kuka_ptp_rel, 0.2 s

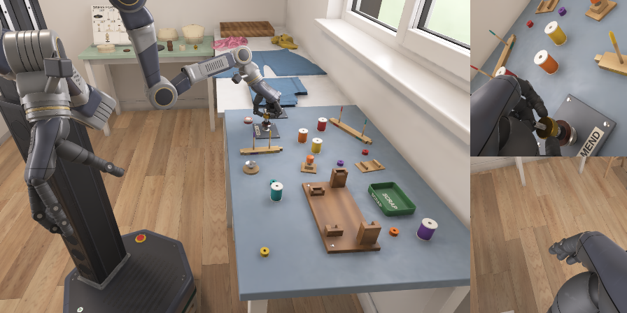R joints -76 39 86 140 -54 -97 64, 347 -274 254, 52 20 -83, -15 -94 -32, 96, tips 15 -12 123, 21 106 124, 4 106 125, -13 107 122, -28 104 102. L joints 44 13 6 87 26 -76 -51, 414 455 57, -1 0 -100, -100 -1 1, 14, tips 17 -26 107, 17 -68 107, 6 -43 73, -10 -40 64, -21 -40 58. Torso joints 652. Base. Camera 704 -524 591, -32 76 -57, 92 39 -1

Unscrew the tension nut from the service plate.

L: PTP_REL {A1 4.48, A2 8.34, A3 -2.50, A4 -10.56, A5 6.78, A6 -12.12, A7 -22.50}
L: GRIP(14.8)
